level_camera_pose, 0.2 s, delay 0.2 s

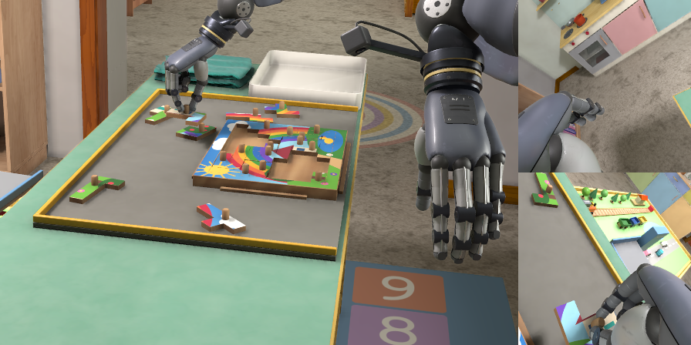R -122 508 1645, 0 100 0, -93 0 -37, 2, tips 15 34 124, 16 57 126, 7 44 70, -10 41 63, -21 39 56. L 200 364 807, 0 100 0, -2 0 100, 96, tips 15 12 123, 21 -106 124, 4 -106 125, -13 -107 122, -28 -104 102. Base. Camera 595, 2 37 93, 100 -5 0
R470627661500600500407500463002t500500500i500500500m500500500r500500500l500500500 L550591452500600500498500600096t500500500i500500500m500500500r500500500l500500500 B500500500

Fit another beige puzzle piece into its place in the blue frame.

R481627655500600499400500493000t501503499i500497499m500500501
